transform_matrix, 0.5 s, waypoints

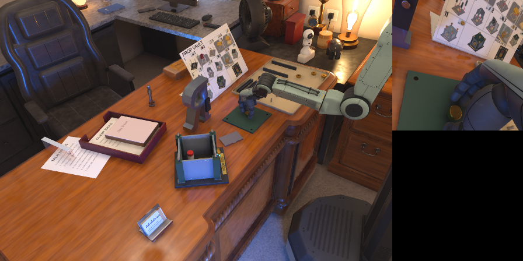R 588 -114 33, 0 0 -100, 69 -72 1, 40, tips 19 27 149, 30 85 150, 8 86 150, -13 48 79. Base. Camera 243 1076 983, 36 -67 -65, -91 -41 -8
matrix: 0.722 0.692 0.004 0.588 0.692 -0.722 -0.004 -0.114 0.000 0.005 -1.000 0.033; gripper: 0.040; thumb: 0.019 0.027 0.149; index: 0.030 0.085 0.150; middle: 0.008 0.086 0.150; ring: -0.013 0.048 0.079
base: 0.000 0.000 0.000

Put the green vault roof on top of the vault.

matrix: 0.722 0.692 0.004 0.588 0.692 -0.722 -0.003 -0.114 0.001 0.005 -1.000 0.033; gripper: 0.022; thumb: 0.020 0.035 0.149; index: 0.030 0.073 0.150; middle: 0.008 0.079 0.150; ring: -0.014 0.048 0.080
